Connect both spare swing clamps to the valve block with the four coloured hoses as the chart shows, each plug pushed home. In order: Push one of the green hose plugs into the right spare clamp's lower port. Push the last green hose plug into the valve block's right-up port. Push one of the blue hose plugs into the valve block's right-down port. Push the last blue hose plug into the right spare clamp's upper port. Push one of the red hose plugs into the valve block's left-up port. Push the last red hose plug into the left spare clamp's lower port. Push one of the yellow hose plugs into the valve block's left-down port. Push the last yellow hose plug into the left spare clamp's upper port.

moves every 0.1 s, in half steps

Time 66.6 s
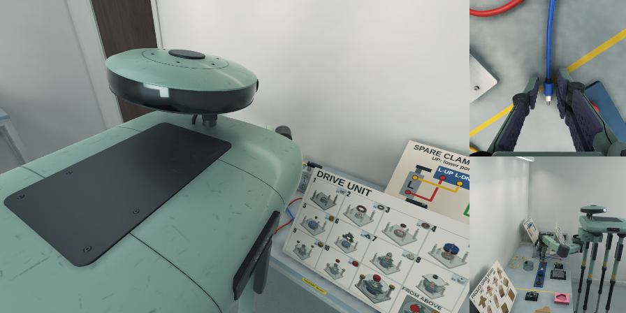C533 R550666446500600500404500470026e459605449

hold
hold
hold
hold
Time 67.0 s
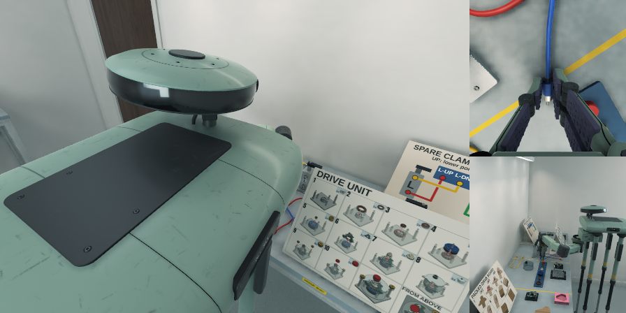C533 R550666446500600500404500470014e459605449

hold
hold
hold
R501474498500502500500
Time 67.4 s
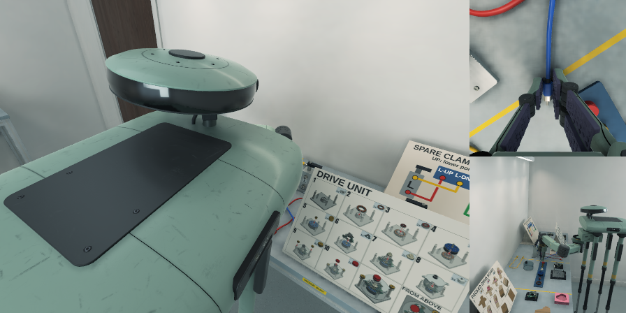C533 R550666446500600500404500470014e459605449

R507448493499508497500
R525424476496534492500
R546420456492560487500
R563416441488580485500
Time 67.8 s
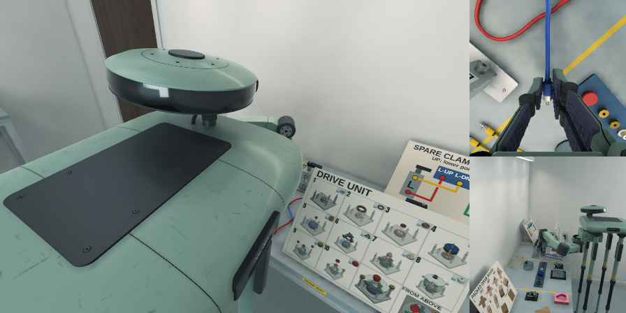C533 R554652442505600497400504492014e462603450

R573420433484586485500
R584430428483584486500
R594442423484578487500
R605458421486568486500
